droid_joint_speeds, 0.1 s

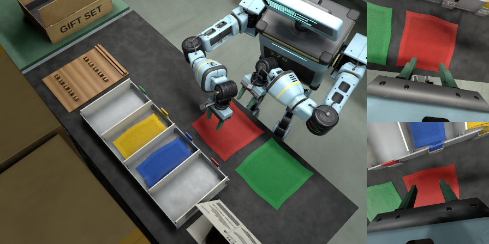R joints 107 23 -71 91 71 -103 79, 565 -111 147, 20 -6 -98, -29 -96 0, 57. L joints 113 7 -84 118 67 -97 92, 395 -58 146, 40 -12 -91, -28 -96 0, 56. Torso joints 425. Base. Camera 1257 236 1479, -40 -30 -87, -59 81 0

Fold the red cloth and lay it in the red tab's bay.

[-0.06, 0.01, -0.02, 0.01, -0.05, 0.05, 0.00, 0.48, -0.06, 0.01, -0.06, 0.01, -0.08, 0.03, 0.01, 0.49, 0.000, 0.000, 0.000, 0.00]
